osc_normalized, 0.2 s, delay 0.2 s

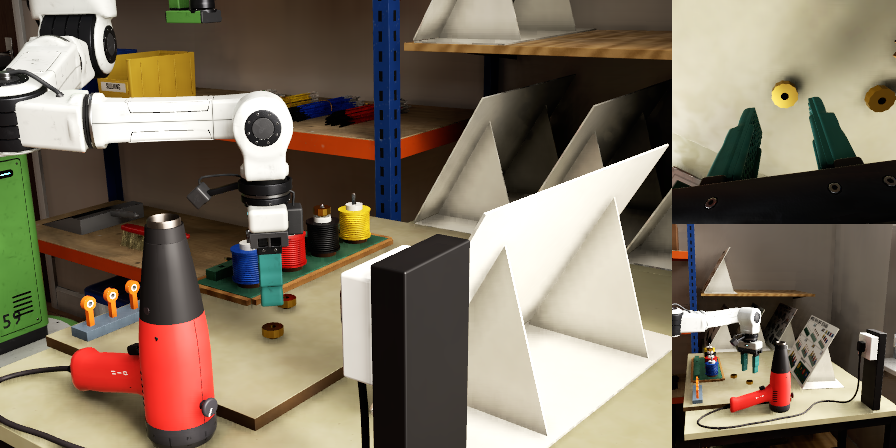R 871 -126 85, 0 0 -100, -70 71 0, 44. Base. Camera 1597 -908 484, -59 76 -28, 79 61 -3

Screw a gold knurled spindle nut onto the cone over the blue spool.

[0.003, -0.002, -0.088, 0.000, 0.000, 0.000, 0.06, 0.000, 0.000, 0.000]
